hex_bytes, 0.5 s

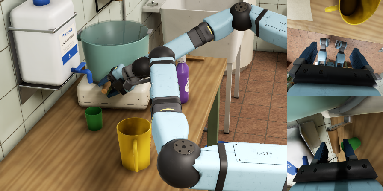R -172 816 1557, -79 55 26, 55 83 -10, 45. L 25 724 1203, 0 100 0, 29 0 96, 94. Camera 953, -2 48 88, 100 5 0

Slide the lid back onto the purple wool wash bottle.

9EC8EE3684BA76C65E7B38007FF800800800800000
